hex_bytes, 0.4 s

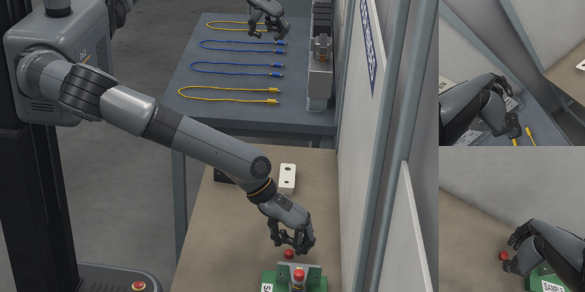R 152 906 1055, 1 100 0, 93 -1 -36, 32, tips 17 22 123, 26 71 124, 6 71 125, -13 40 66. L 139 694 1691, 1 100 0, -98 1 20, 21, tips 17 -20 108, 26 -72 109, 6 -44 75, -13 -41 66. Base. Camera 946, 0 53 85, 100 0 0

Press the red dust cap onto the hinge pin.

81B7F68F4800800800BF17F88418007FD7CC8008007BF801800800800800800800800800800C84800800800800800800800800800800800800800800800
